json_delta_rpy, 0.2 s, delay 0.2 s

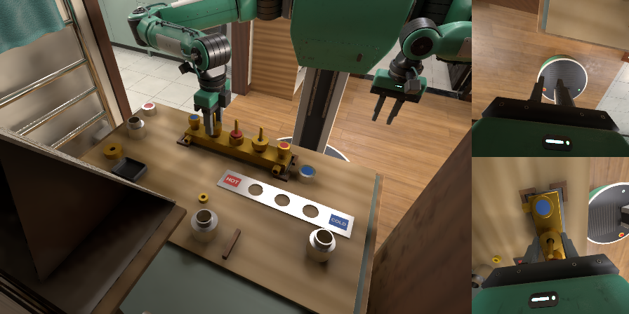R 496 -301 80, 2 -1 -100, -99 17 -2, 43. L 380 140 118, 0 0 -100, -16 -99 0, 26. Camera 1076 -76 560, -69 -19 -70, -27 96 1

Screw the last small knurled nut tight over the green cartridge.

{"right": {"rotation": {"roll": 0.0, "pitch": 0.0, "yaw": 4.9}, "grip": 0.32}}
